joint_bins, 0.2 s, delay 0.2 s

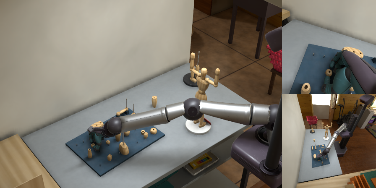R joints -44 89 27 19 -64 48 90, 649 562 17, 7 31 -95, 97 -22 0, 16, tips 17 25 107, 17 69 108, 6 43 74, -10 40 66, -21 39 59. Torso joints 606. Base. Camera -703 1328 1517, 62 -49 -61, -62 -79 0

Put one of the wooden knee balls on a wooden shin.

128 128 128 128 128 128 128 38 128 130 128 128 126 128 128 128 128 128 128 128 128 128 128 128 128 128 128
